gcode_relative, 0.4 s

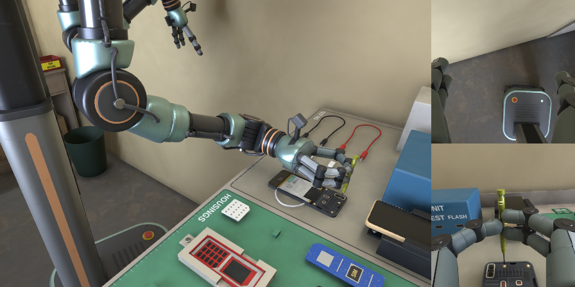R 367 -513 81, 28 -96 -2, -96 -28 2, 0, tips 0 -9 129, 12 7 132, -12 7 132. L 440 242 160, 37 0 -93, 0 -100 0, 126, tips 0 75 145, 12 -74 147, -12 -74 147. Base. Camera -73 -733 398, 47 72 -51, 84 -54 0

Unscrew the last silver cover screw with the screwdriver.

T1 G91 G1 X-0.6 Y0.8 Z-3.6
